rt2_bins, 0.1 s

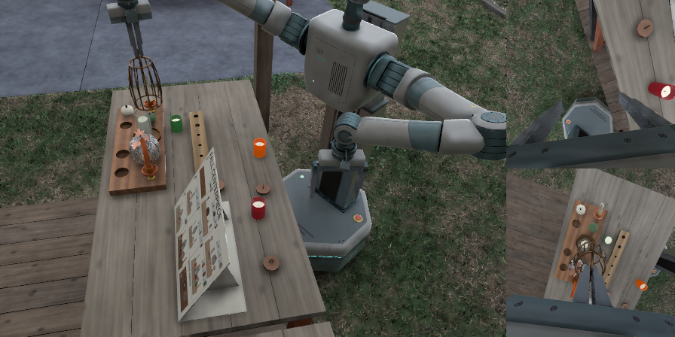R 678 -396 413, 0 1 -100, -93 38 1, 5. L 467 342 149, 0 1 -100, 74 -67 -1, 128. Base. Camera 1231 776 1065, -49 -52 -70, -74 68 2

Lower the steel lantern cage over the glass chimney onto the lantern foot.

0 132 121 116 128 128 119 255 128 128 128 128 128 128 1 128 128 128
